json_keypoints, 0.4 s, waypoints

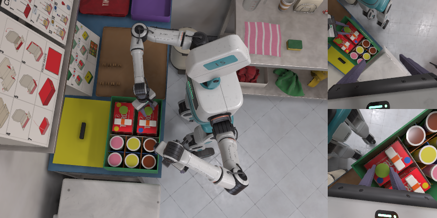R 370 -11 152, -10 18 -98, 87 49 0, 50. L 337 330 494, 0 0 -100, -64 77 0, 128. Base. Camera 434 482 1836, -9 -28 -96, -98 22 3
{"right": {"points": [381.6, -32.9, 269.2, 339.1, -28.2, 151.8, 400.0, 5.8, 151.9]}, "left": {"points": [336.4, 329.4, 614.3, 289.2, 386.4, 494.3, 384.1, 272.9, 494.3]}, "base": [0.0, 0.0, 0.000]}

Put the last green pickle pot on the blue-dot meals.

{"right": {"points": [381.7, -32.7, 255.0, 332.9, -31.5, 137.5, 406.9, 9.7, 137.7]}, "left": {"points": [336.3, 329.5, 614.2, 289.1, 386.5, 494.2, 384.0, 273.0, 494.2]}, "base": [-0.1, 0.0, 0.000]}
